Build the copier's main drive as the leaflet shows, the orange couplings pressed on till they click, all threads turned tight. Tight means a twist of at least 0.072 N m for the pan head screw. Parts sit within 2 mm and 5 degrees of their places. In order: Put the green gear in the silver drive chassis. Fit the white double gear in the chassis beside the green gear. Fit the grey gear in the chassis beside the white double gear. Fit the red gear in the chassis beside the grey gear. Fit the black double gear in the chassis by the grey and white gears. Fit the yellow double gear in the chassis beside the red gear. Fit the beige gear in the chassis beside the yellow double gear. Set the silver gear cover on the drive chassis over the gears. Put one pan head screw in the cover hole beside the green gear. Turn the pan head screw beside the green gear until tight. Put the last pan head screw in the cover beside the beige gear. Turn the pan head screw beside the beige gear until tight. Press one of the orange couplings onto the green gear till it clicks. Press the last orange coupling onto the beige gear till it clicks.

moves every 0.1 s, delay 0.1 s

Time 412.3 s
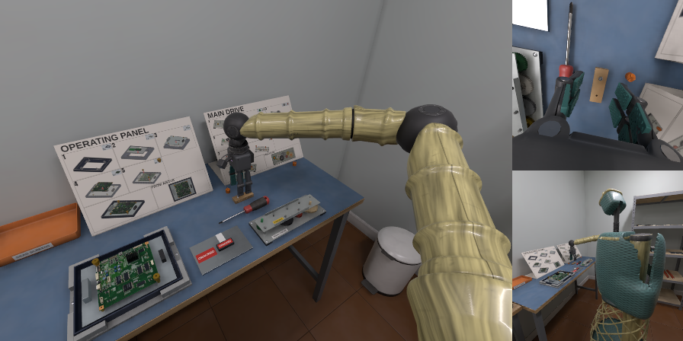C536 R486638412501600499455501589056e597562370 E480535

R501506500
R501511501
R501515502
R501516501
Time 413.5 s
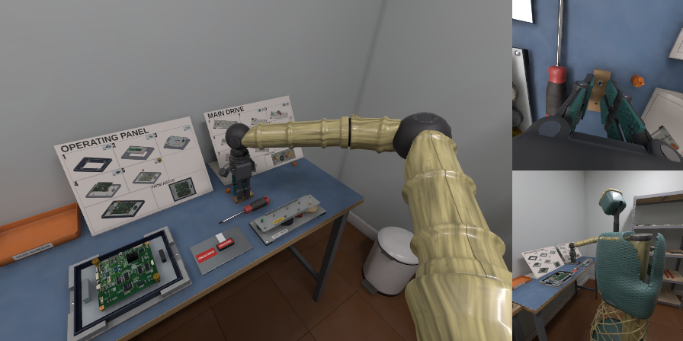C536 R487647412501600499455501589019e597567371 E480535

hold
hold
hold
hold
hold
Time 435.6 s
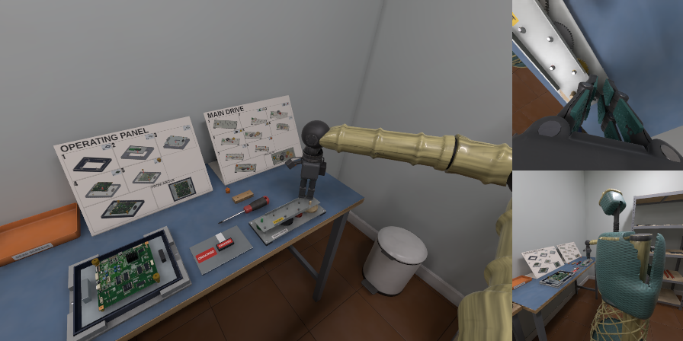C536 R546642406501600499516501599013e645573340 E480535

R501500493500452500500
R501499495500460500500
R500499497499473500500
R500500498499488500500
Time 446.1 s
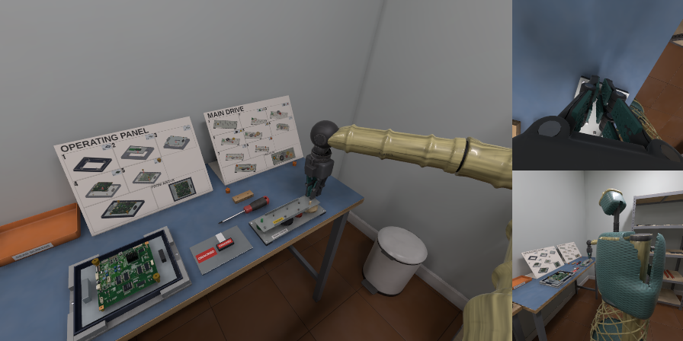C536 R553643408501600499556499417008e648573336 E480535

hold
hold
R498499502500483500510
R497498503500466501505
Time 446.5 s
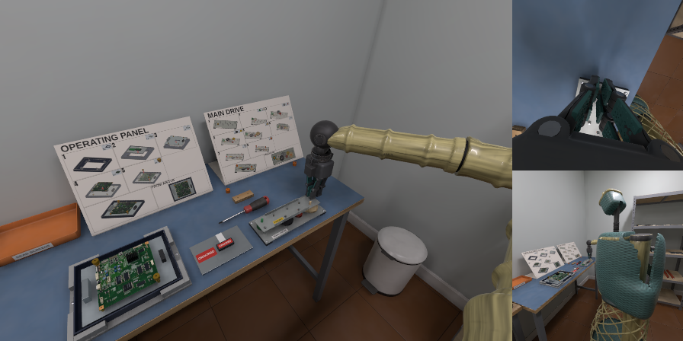C536 R553643408501600499555498417008e648573337 E480535

R495498503500456501500
R494500503500451500500e497502504
R494500502500449500500e496504505
R493500501500448500500
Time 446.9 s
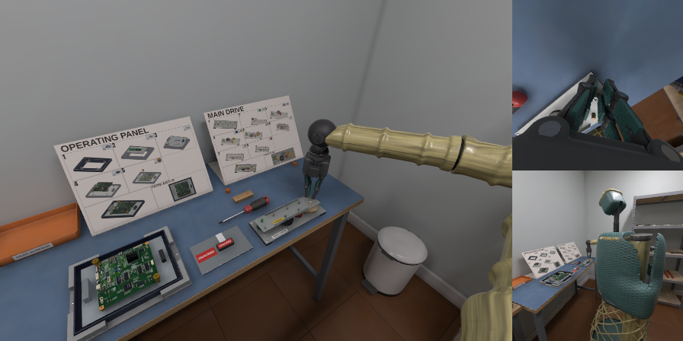C536 R551642409501600499596499471013e647573338 E480535

R493499499500448500500
R493499498500449500500
R492499497500449500500
R493500496500448500500e497502503
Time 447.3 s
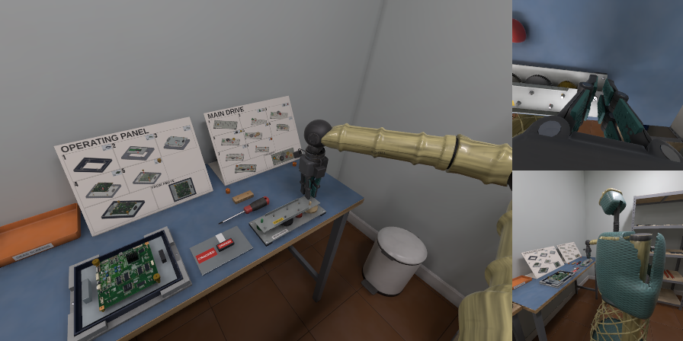C536 R548643409501600499588500548013e645573340 E480535

R495500495500448500500e499503501
R497500494500449500500e501501499
R498499493500449501500e503501497
R498499493500449501500e503502497
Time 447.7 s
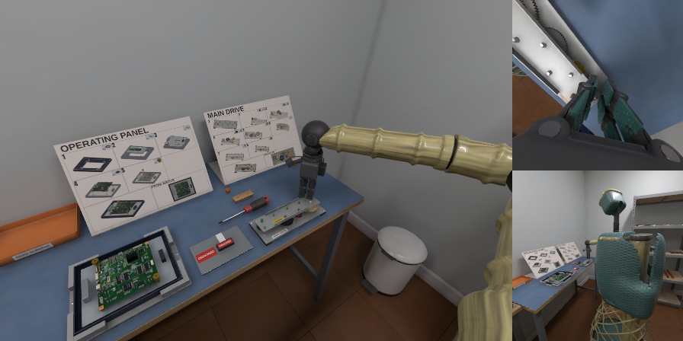C536 R546642407501600499528500596013e645573340 E480535

R500499493500449500500e503501497
R501499494500455500500e503501497
R501500495500465500500
R500501497500479500500
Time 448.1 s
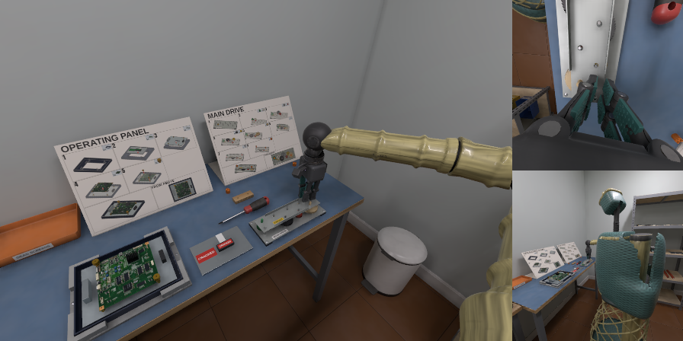C536 R546643404501600499458501591013e646574339 E480535

R499501500500493500487
R499500502500513499500
R499500503500531499500
R499499505500542500500
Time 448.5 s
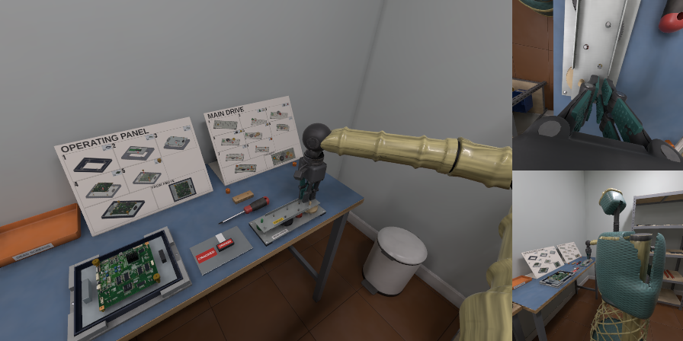C536 R546643404501600499460501592008e646574339 E480535

R499499506500548500500e497501503
R501499506500551500500e498502502
R502499506501552500500e500500500
R503499506501552499500e499499501
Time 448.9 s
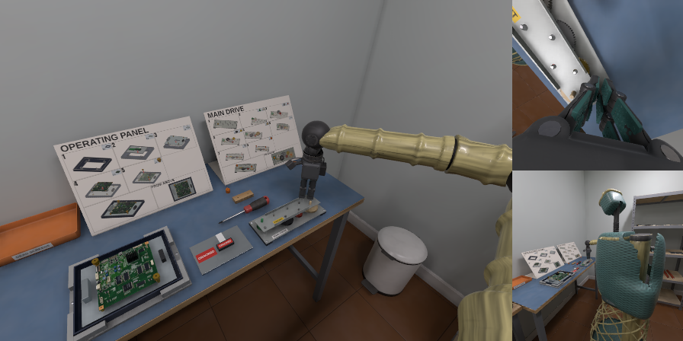C536 R546643407501600498532501595008e645573340 E480535

R504499505500551499500
R505499504500551499500
R506499503501551499500
R506499502501551499500
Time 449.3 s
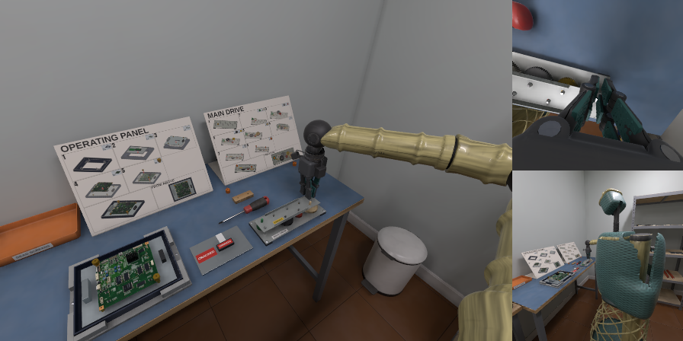C536 R548643409500600498590500543008e645573340 E480535

R506499500500551499500e503501497
R506499499500551499500e503503497
R505499498500552499500e504501496
R505499497500552499500e504502496
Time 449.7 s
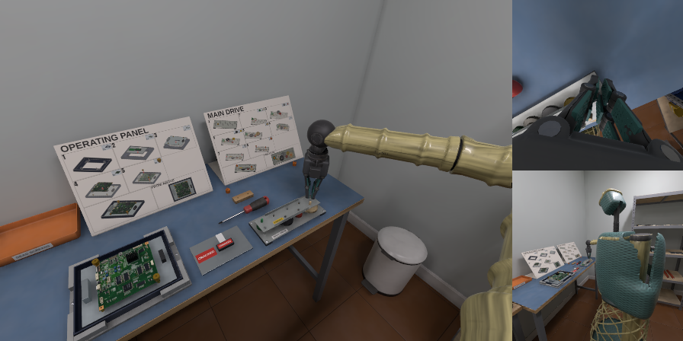C536 R551643409501600499594499467008e646573338 E480535

R504499496500546499500e505501495
R503499496500537500500
R501499498500524500500
R500499499500510500500
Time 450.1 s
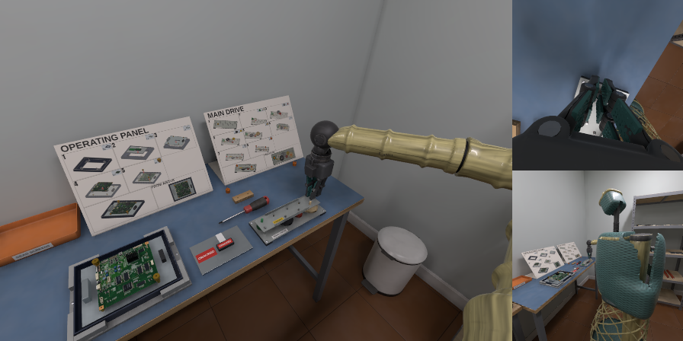C536 R553643408500600499556499417008e648573336 E480535

hold
hold
R498498502500483500510
R497498503500466500505
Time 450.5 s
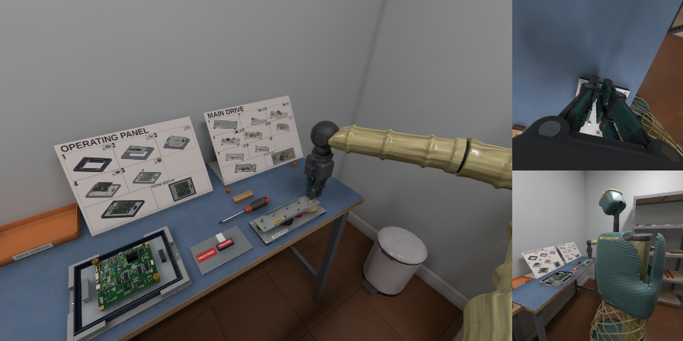C536 R553643408501600499555499417008e649573336 E480535

R495499503500456500500
R494499503500451500500
R493499502500449500500e497502504
R493499500500448500500e497503504
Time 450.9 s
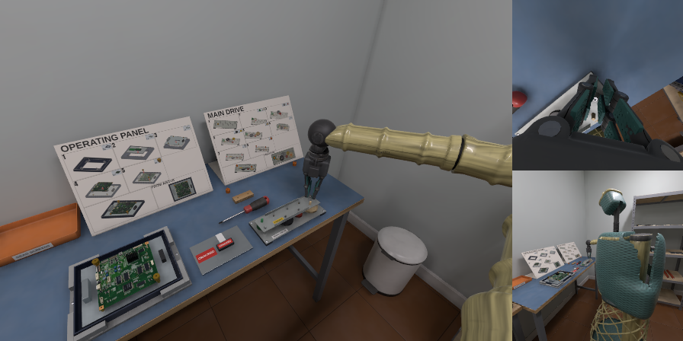C536 R551642409501600499596499471013e647572338 E480535

R493500499500448500500e495501505
R492500499500449500500e496498504
R493499497500449500500e497500503
R494499496500449500500e498501502
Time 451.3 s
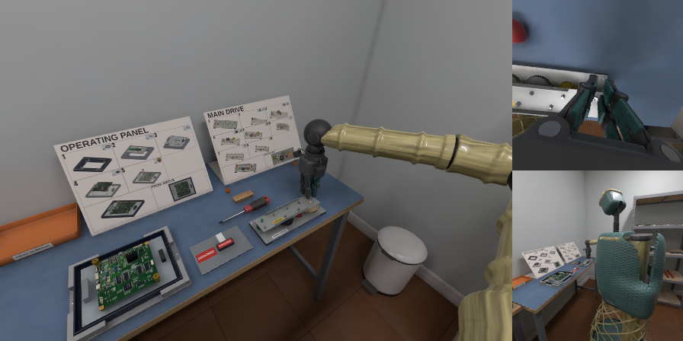C536 R548642409501600499588500548013e645572340 E480535

R495500495500449500500
R496499494500448501500
R497499493500448501500
R499500493500449500500
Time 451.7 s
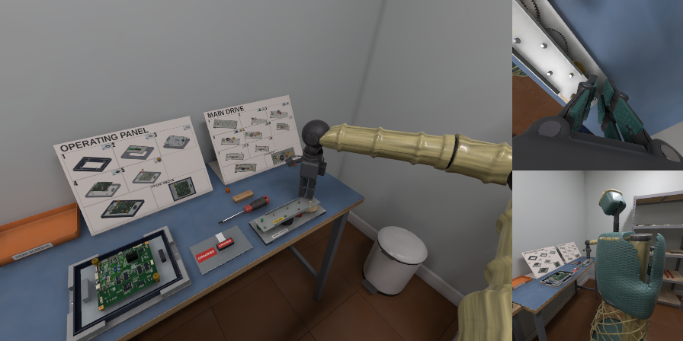C536 R546642407501600499528501596013e645572340 E480535

R500500493500449500500e502503498
R501500494500455500500e502504498
R501500495500465500500e502502498
R500500497500479500500e501502499
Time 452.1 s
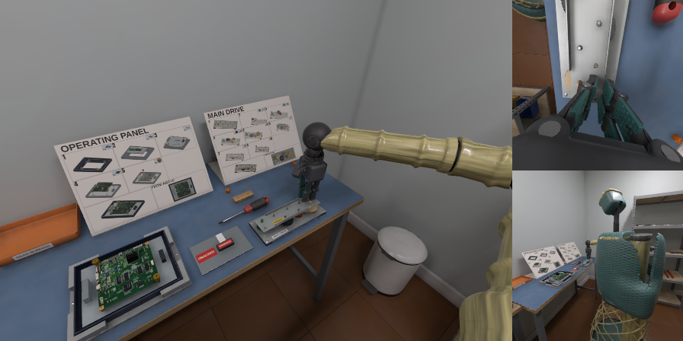C536 R546643404501600499458501591013e646573339 E480535

R500500499500493500487
R500500501500513500500
R499500504500531500500
R499500505500542499500
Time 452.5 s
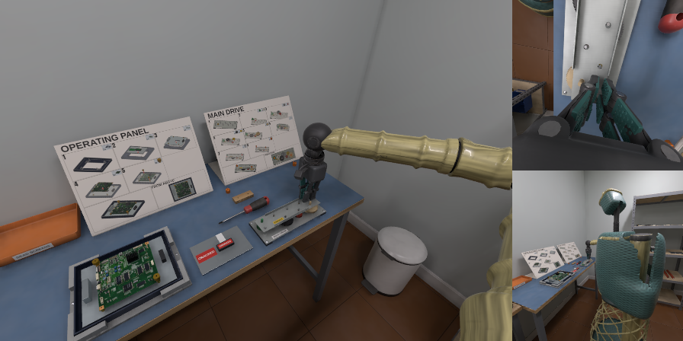C536 R546643404500600499460501592008e646574339 E480535

R499500506500549499500
R501500506500552500500
R502500506500552500500e498502502
R503500505500552499500e501504500
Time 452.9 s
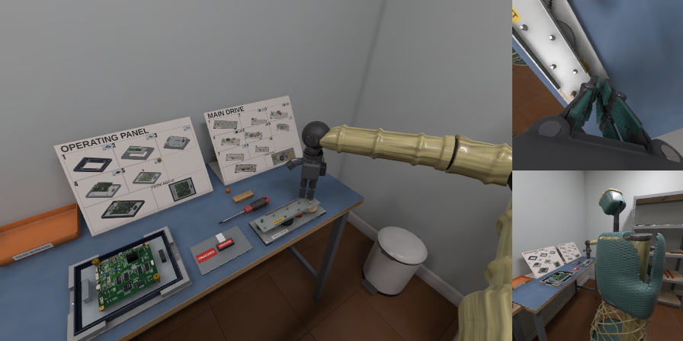C536 R546643407500600498532501595008e645572340 E480535

R504500505501552499500
R505499504501551499500
R505499503501551499500
R506499502500551499500
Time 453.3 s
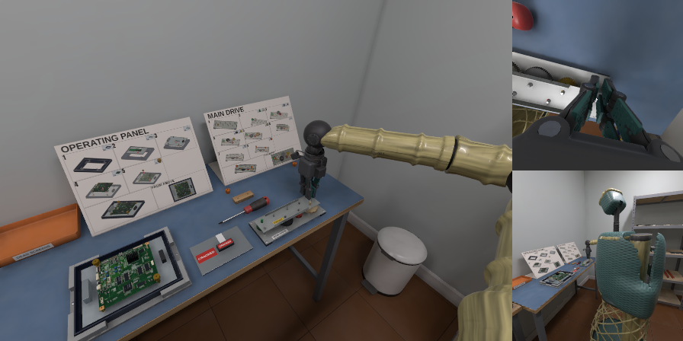C536 R548643409501600499590500543008e645573340 E480535

R506499500500551499500
R506499499500551499500e504502496
R505499498500551499500e504503496
R505499497500552499500e505502495
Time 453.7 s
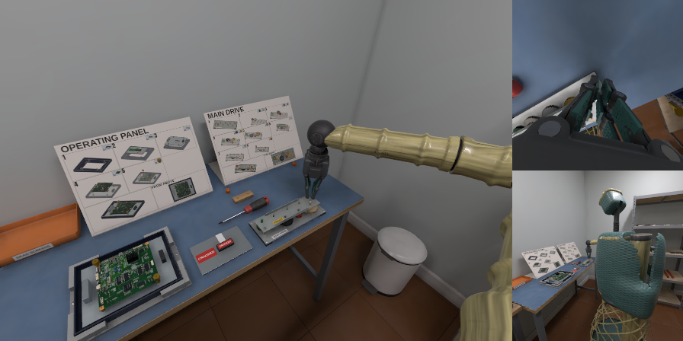C536 R551643409500600499594499467008e647573338 E480535

R504499496500546499500
R502499496500537499500
R501499497500524500500
R500499499500510500500
